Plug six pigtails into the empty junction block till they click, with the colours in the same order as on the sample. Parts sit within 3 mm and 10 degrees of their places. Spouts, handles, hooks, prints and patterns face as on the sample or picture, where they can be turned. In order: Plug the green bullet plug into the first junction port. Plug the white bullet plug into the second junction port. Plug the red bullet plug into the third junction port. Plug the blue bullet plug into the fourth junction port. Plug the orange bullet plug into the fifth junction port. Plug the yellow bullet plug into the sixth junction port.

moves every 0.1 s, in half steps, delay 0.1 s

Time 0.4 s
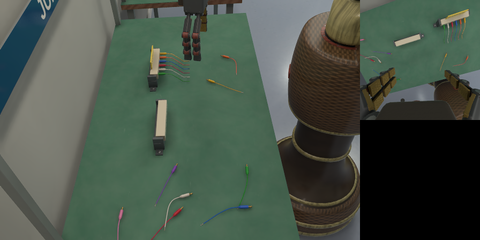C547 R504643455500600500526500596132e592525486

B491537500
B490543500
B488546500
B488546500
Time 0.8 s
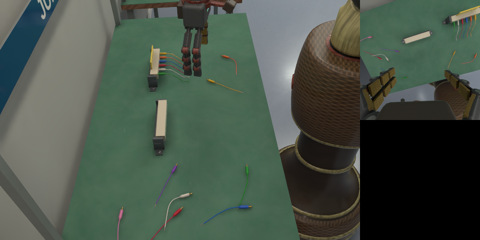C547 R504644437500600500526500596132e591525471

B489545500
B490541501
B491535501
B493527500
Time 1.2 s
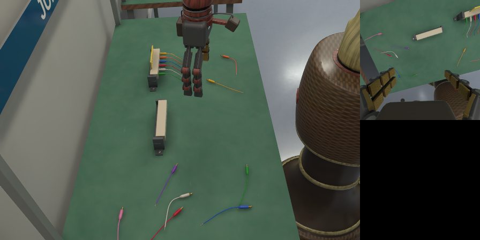C547 R503644419500600500526500597132e591525452

B496518500
hold
hold
hold
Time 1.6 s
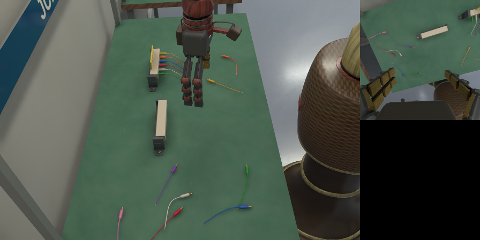C547 R503644412500600500526499597132e591525443

hold
hold
R510510492500512500460
R519526493500524500460
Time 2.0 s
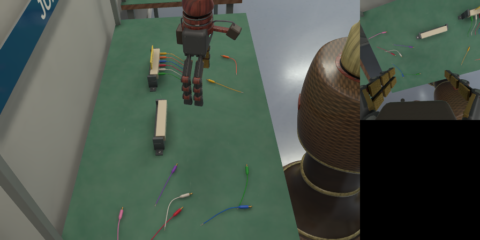C547 R503644412500600500527500596132e591525443

R532550488500538500460
R544568480500550500500
R553588472501560502500
R560598467499566503460
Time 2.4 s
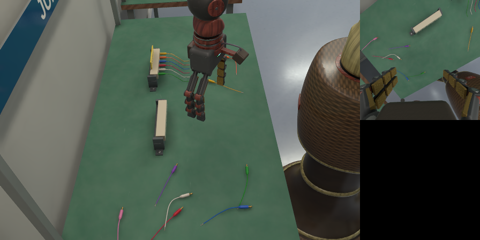C547 R510656409501600501555499583123e590526441

R563604468498570501460
R563604468498570501460
R561606469498568501460
R560602467498568501460
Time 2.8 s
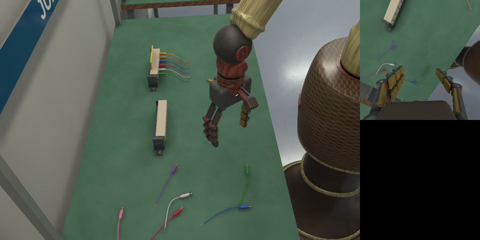C547 R523679401500600501589499546087e587531435

R555596471498564501460
R549586476499558503460
R540570481498544501460
R530554484498532501500
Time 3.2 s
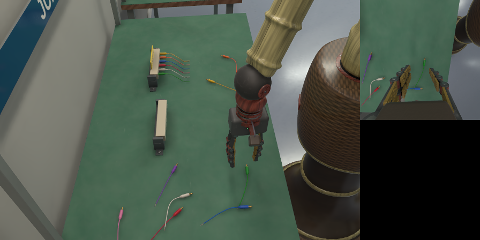C547 R533699395500600501600500502051e581540425

R518536491498518501500
R509522497
R504510500
hold
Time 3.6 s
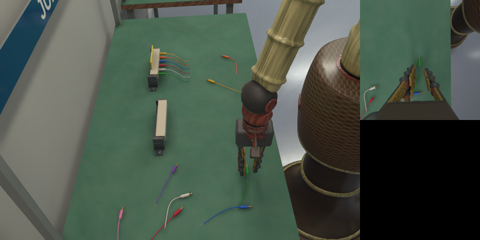C547 R536707393500600500600500491024e578545421

hold
R503496501
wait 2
R504494500
hold
R503494503
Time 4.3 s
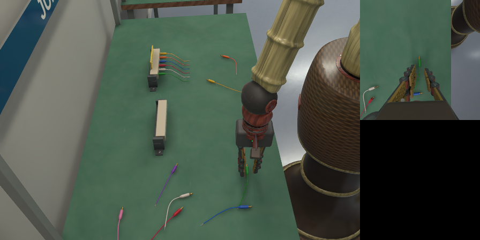C547 R536707393500600500600500492024e578545421

hold
hold
hold
R503498501
R503502501
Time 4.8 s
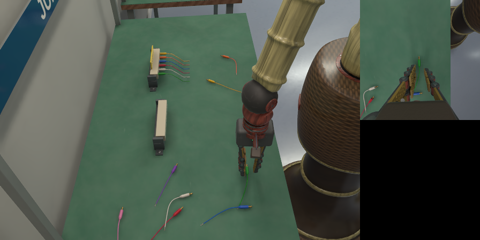C547 R537707394500600500600500492024e578545421

R501506504
R500508504
R500508504
R501508504
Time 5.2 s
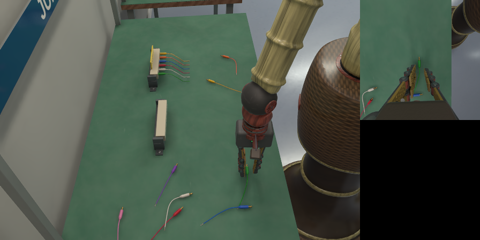C547 R536709394500600500600500492024e577546421

R501506504
R503506501
R503508501
R503508501
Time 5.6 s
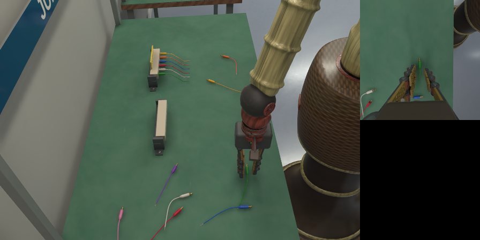C547 R536711394500600500600500492024e576547420

R503508501
R503506501
R503508501
R501506502
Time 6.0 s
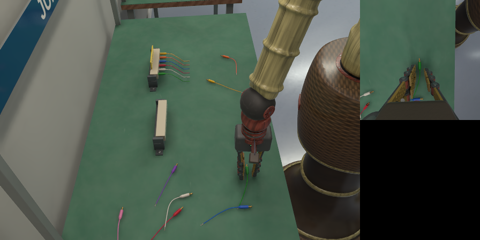C547 R536713394500600500600500492024e574549419

R503506501
R503506501
R503508501
R503496501
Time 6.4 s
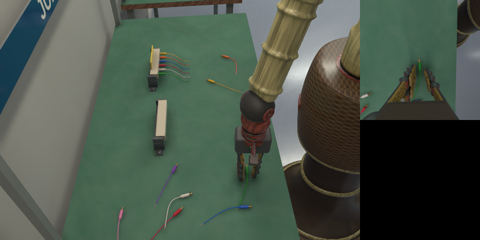C547 R536715394500600500600500492024e573550418

hold
hold
hold
hold
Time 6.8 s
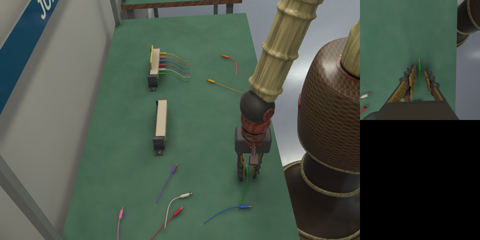C547 R536715394500600500600500492024e573550418

hold
R501498502500500500476
R501500502
hold
hold
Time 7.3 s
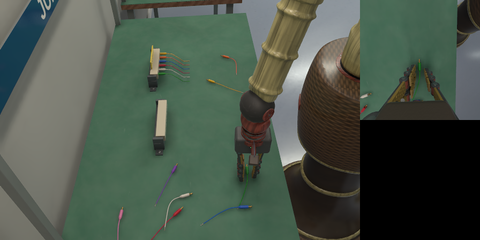C547 R536715394500600500600500492023e573551418

hold
hold
hold
R504494511
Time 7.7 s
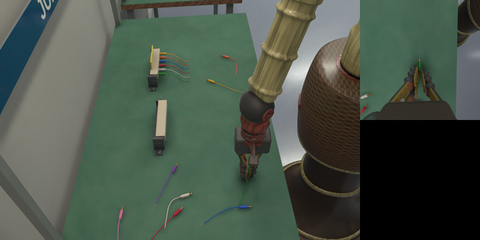C547 R536715394500600500600500492008e573551418

R508490523
R511488534
R512482538
R511468534
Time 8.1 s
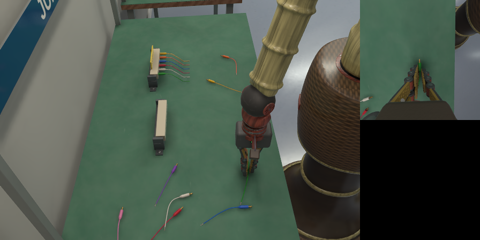C547 R538714399500600500600500492008e574549421

R508452527
R502446523502488499500
R495448521502476499500
R476456526502462499500
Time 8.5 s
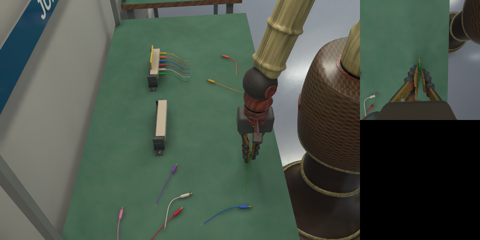C547 R538705405500600500600500497008e579543427

R457466535502450499500
R436474545500438500500
R423482550500432500500
R417488552501430502500
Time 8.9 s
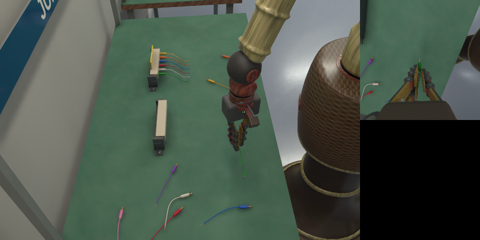C547 R528699413500600500594500535008e578539433

R414494551503428501500
R416498550503428501500
R419500547501430502500
R427504540501430502500
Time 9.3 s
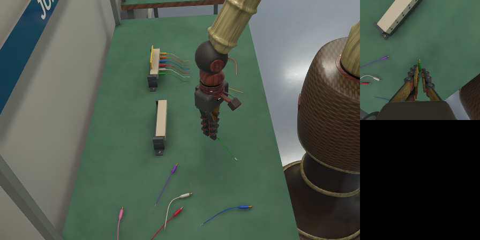C547 R509698423501600500564499577008e569543439

R437508532501430502500
R446514522501434502500
R454520515501442502500
R462522508501454502500
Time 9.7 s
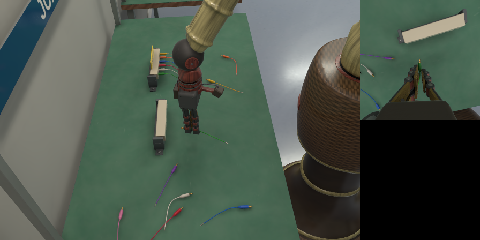C547 R496701429501600500520500598008e561549442

R467516502501468502500
R475506501501482502500
R484500502
hold
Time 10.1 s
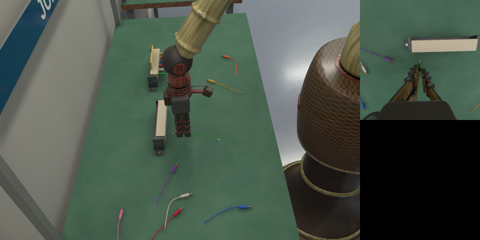C547 R489705430500600501500499600008e556554442

hold
R503496501
hold
hold
R498498501
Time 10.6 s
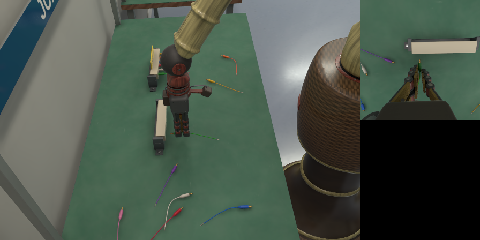C547 R488705430500600501500499600008e555555442

R494498500498502501500
R491498499
R491498499
R494498500
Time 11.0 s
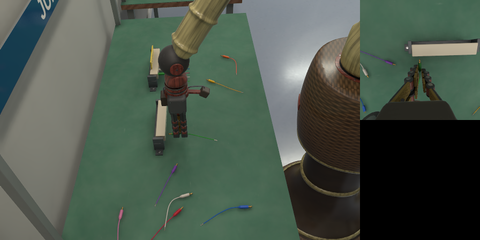C547 R486705429500600500501500600008e554555443

R494496500
R494496500
R492496501
R492496501
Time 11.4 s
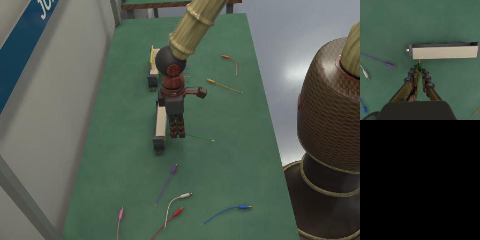C547 R485705429500600500501500600008e553556442

R492496501
R492496501
R489494500
R485494501
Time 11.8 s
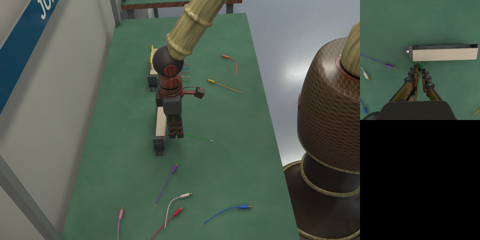C547 R484705429501600500501500600008e552557442

R485494499
R483494500
R478492499
R477492500
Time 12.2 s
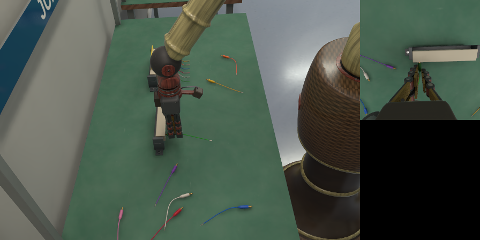C547 R483705429502600500501500600008e551558442

R474492499
hold
hold
R487492500
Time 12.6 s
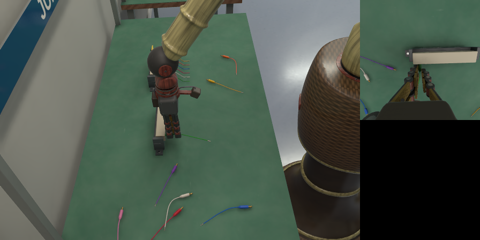C547 R482705429502600500501500600008e550559442

R494494500
R501496502
R505498502
hold
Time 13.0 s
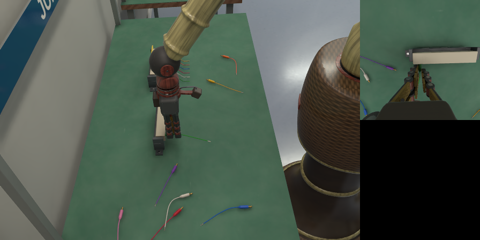C547 R482705429500600500500500600008e551559442

hold
R505496502
hold
hold
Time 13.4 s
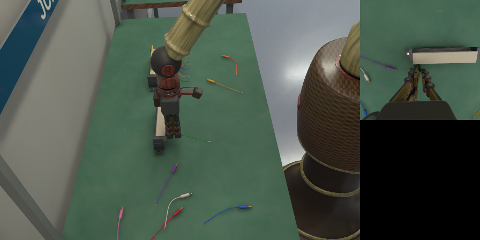C547 R482705429500600500500500600008e552558443

R505496502500500500510
R505496502500500500507
hold
hold
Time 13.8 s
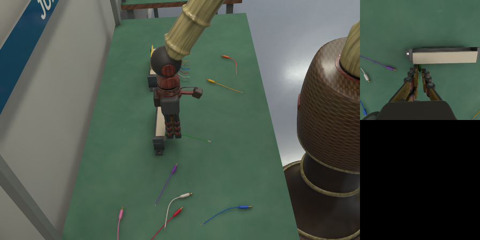C547 R482706429500600500500500600011e552558443

R502496499
hold
hold
hold
